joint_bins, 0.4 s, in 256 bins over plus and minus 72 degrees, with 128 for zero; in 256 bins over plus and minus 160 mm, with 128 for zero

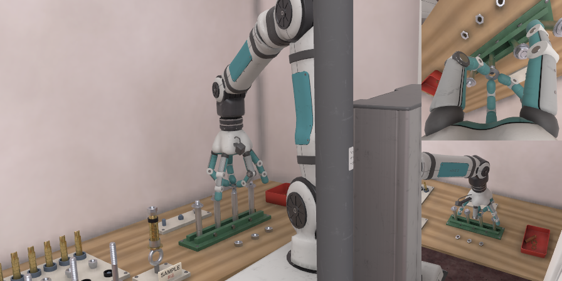R joints 27 1 119 0 60 -24, 430 -190 935, 0 0 -100, 100 -7 0, 22, tips 0 -19 133, 90 -29 145, 13 14 133, -12 15 133, -90 -29 145. Torso joints 538. Camera -417 850 1337, 65 -73 -20, -76 -65 -5

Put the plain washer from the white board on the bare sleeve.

128 128 128 128 127 128 12 128 128 128 128 128 128 128 128 128 128 128 128 128 128 128 128
